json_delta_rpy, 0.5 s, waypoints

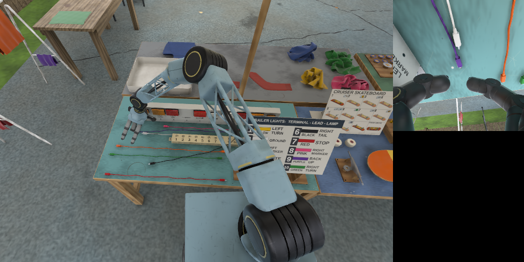R 703 555 939, 6 31 -95, -94 34 5, 24, tips 0 -25 158, 30 123 158, 0 22 160, -30 125 156. Base. Head -2 57. Camera 11 202 1908, 55 -2 -83, -3 -100 0

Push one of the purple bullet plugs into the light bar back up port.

{"arm": {"position": {"x": 1.6, "y": 9.7, "z": -76.8}, "rotation": {"roll": -0.1, "pitch": 0.1, "yaw": 1.4}, "thumb": {"thumb_x": 0.0, "thumb_y": -0.2, "thumb_z": -0.2}, "index": {"index_x": 0.0, "index_y": 2.1, "index_z": -1.8}, "middle": {"middle_x": 0.0, "middle_y": 0.2, "middle_z": 0.2}, "ring": {"ring_x": 0.0, "ring_y": -0.9, "ring_z": 1.0}}, "head": {"pan": -0.1, "tilt": 0.0}}
